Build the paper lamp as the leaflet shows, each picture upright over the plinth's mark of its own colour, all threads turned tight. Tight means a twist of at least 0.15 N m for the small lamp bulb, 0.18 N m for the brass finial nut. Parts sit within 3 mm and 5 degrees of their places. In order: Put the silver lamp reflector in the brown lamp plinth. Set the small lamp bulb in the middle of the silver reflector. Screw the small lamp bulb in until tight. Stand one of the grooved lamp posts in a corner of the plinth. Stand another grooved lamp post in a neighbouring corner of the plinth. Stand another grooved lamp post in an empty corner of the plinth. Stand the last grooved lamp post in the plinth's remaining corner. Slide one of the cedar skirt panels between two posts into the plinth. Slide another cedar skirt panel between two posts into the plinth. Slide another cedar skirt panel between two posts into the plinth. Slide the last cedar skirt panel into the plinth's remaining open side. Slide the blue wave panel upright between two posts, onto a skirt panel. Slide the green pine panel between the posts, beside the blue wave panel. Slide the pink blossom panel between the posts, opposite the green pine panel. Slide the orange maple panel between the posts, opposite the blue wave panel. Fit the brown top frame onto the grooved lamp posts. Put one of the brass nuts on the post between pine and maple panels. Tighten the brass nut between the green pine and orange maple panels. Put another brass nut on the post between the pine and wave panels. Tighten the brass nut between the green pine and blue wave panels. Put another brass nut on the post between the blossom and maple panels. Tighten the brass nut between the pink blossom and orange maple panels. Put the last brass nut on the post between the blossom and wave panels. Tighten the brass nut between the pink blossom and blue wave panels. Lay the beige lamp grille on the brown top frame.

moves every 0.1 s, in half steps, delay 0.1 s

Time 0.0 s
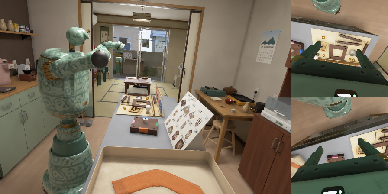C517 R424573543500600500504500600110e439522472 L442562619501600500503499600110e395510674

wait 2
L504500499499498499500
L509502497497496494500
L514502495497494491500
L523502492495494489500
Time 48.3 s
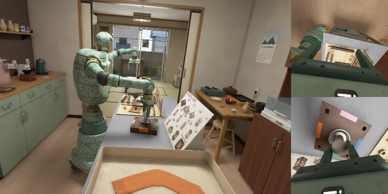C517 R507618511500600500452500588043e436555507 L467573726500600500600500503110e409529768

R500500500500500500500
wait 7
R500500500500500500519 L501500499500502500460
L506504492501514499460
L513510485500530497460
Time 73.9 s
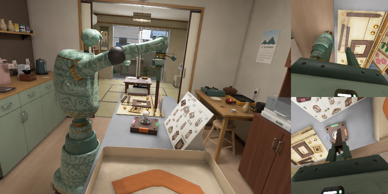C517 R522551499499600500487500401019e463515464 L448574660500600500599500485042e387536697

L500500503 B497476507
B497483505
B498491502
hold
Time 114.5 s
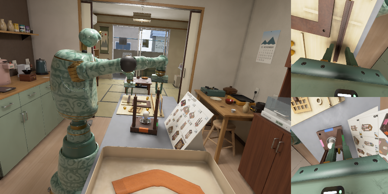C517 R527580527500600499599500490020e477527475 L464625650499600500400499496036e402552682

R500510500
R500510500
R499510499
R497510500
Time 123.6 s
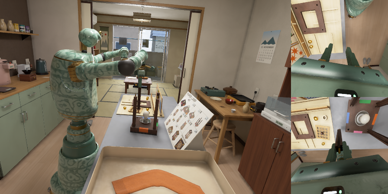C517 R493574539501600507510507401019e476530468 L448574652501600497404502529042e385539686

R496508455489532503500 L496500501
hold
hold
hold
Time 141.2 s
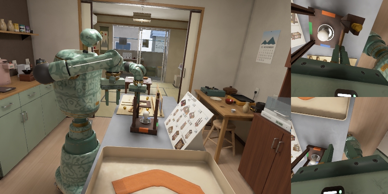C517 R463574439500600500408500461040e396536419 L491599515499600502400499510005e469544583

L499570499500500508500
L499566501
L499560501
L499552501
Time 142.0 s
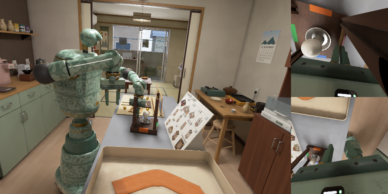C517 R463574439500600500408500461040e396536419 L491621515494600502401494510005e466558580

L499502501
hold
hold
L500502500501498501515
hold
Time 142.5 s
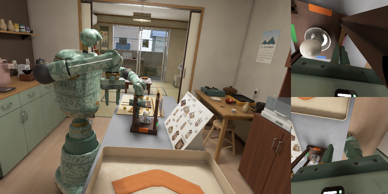C517 R463574439500600500408500461040e396536419 L491622515495600502401494510005e466559580

L499500501500500500500
hold
L500496500
L500492500
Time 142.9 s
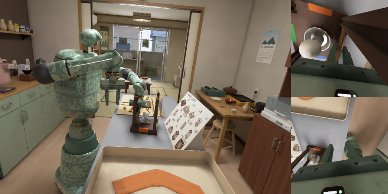C517 R463574439500600500408500461040e396536419 L491622515494600502401494509020e466559580

L499478499
L499456501
L499430501
L499408501500500497500
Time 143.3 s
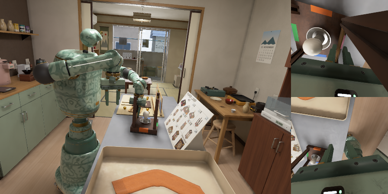C517 R463574439500600500408500461040e396536419 L491618515494600502401494509020e467556580

L499392501e506440506
L499382501500500494500e503434506
L501378507500500492500e501428507
L502382517500500492500
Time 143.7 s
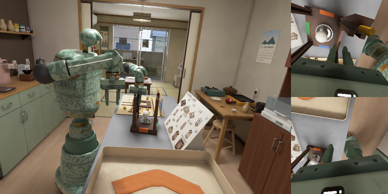C517 R463574439500600500408500461040e396536419 L491596515497600502400497509020e468544582

L508394537500498494500
L512412563500498497500
L519440587500498497500
L523470605500498497500
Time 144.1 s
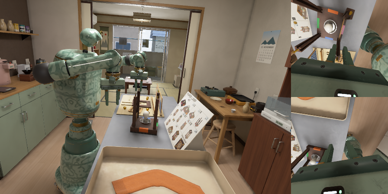C517 R463574439500600500408500461040e396536419 L493574522502600501400502508020e470530589

L525500614501498499500
L525524617501496499500e517522611
L524540615501496499500e511538608
L524550615501496499500e501536609
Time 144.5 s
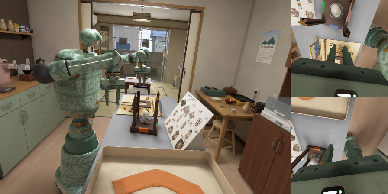C517 R463574439500600500408500461040e396536419 L498572544505600501400505506020e474529612

L527552615501496499500e493536606
L525552617501496499500e485532603
L525550614500496500500e479532594
L525550614499496499500
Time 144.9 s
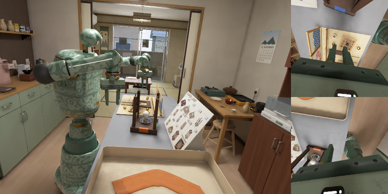C517 R463574439500600500408500461040e396536419 L503582568506600501400506504020e473537634

L525550614500498497500
L524550615500498497500
L524548612500496497500
L525550614500496497500
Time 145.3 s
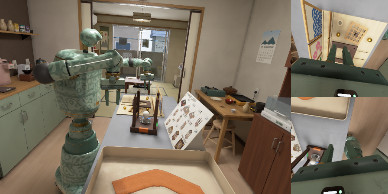C517 R463574439500600500408500461040e396536419 L509593592508600501400508502020e466543653

L527548612500496497500
L527546612500496497500
L525548614500496497500
L525548614500496497500
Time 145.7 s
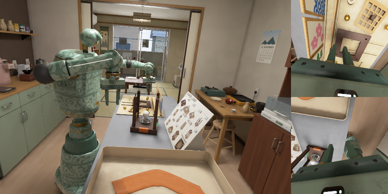C517 R463574439500600500408500461040e396536419 L514603615509600501400509499020e457548666

L525546611500496497500
L524544604500496497500
L520538588
L514526564500498497500
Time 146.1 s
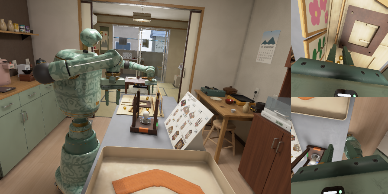C517 R463574439500600500408500461040e396536419 L519613638510599501401510497020e450551673

L509514536
L503504511500500497500
hold
hold
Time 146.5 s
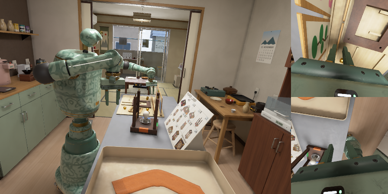C517 R463574439500600500408500461040e396536419 L521617648511599500401511496020e448553674

hold
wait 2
L501498499
hold
L500500500
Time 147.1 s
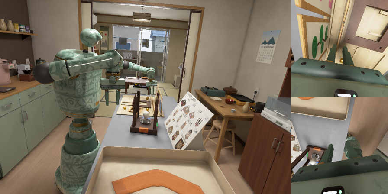C517 R463574439500600500408500461040e396536419 L521617647512599501401512496020e448553674

hold
hold
L501512499501500499500
L503528500
L506544500503500497500
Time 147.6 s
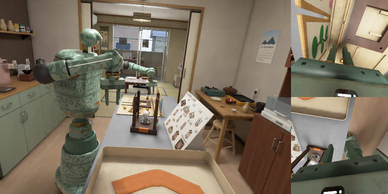C517 R463574439500600500408500461040e396536419 L522618647512599501401512496020e448553674

L507550499
L504544499
L503528500
L500512500
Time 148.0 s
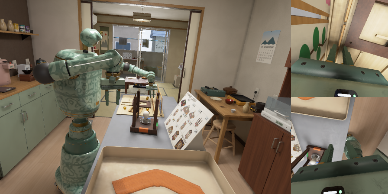C517 R463574439500600500408500461040e396536419 L523627647513599502401513496020e450557672

L500504500
hold
hold
L500498500500502500486
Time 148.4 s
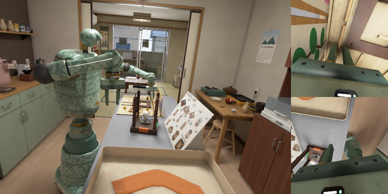C517 R463574439500600500408500461040e396536419 L523629647513599502401513496020e450558672

hold
hold
hold
hold
L499498501500500500497
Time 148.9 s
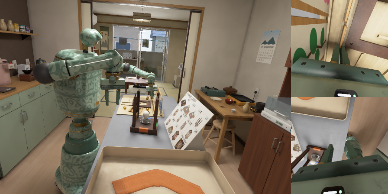C517 R463574439500600500408500461040e396536419 L523629647513599502401513497005e450558672

hold
hold
L500498500501500499507
hold
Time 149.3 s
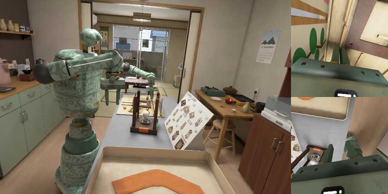C517 R463574439500600500408500461040e396536419 L523629647512599502401512497005e450558672

L500498500501498499500
L500494500
L500490500
L497482500
L494468500
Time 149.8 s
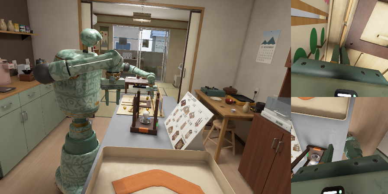C517 R463574439500600500408500461040e396536419 L523629647512599503401513496005e450558672

L494456500499498499500
L493436493497492500500
L492418483499482501500
L490402463496462504500
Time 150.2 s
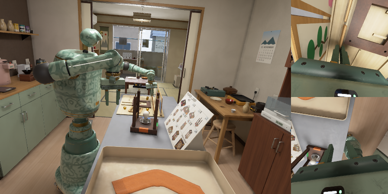C517 R463574439500600500408500461040e396536419 L522620647514599502401514494005e449554674

L487400443493440507500
L484400425490420507500
L482404417490412507500
L481404413491406508500
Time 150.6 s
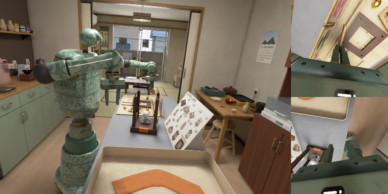C517 R463574439500600500408500461040e396536419 L520600636511599502411511456005e452547672

L481404410493406510500
L481406410494406508500
L481406413496406507500
L482410417496410507500
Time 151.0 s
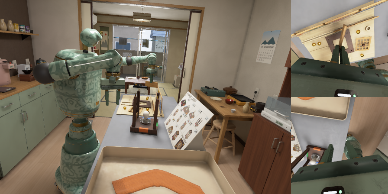C517 R463574439500600500408500461040e396536419 L516580618505600502459504409005e459539663

L484416422496416507500
L487436440497436506500
L490456460498458504500e511464468
L495480483500480503500
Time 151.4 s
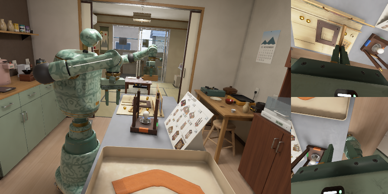C517 R463574439500600500408500461040e396536419 L513563602500600501516501401005e465531651

L497492494500492500500
hold
hold
hold
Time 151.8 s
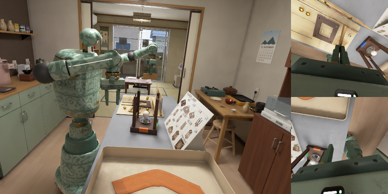C517 R463574439500600500408500461040e396536419 L513560600500600500526501403005e466528649

hold
hold
L498500504
hold
hold
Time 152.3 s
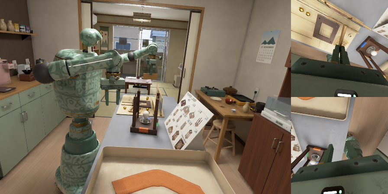C517 R463574439500600500408500461040e396536419 L513560600500600500525501403005e466528650

hold
B500500498
B500496490
L499498499 B499490475
B497483458
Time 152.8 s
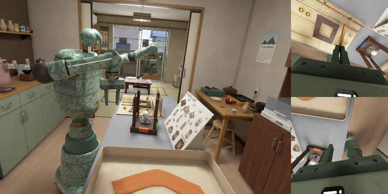C517 R462574438500600500408500462040e394536418 L513561599500600500524500403005e466528648

B496477444
B496472435
B495471431
B495472433
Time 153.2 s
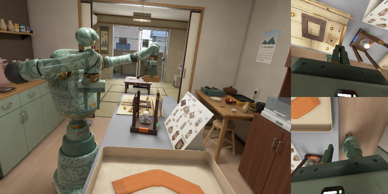C517 R440574417500600500403500476040e371536408 L515560568500600500510501400005e476528625

B496476440
B497481454
B498487470
hold
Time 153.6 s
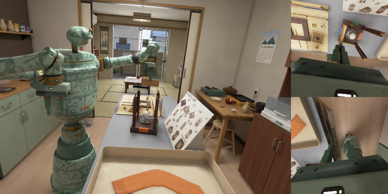C517 R412574398500600501400500493040e342536402 L511560534500600501492501400005e483528597

hold
hold
hold
hold
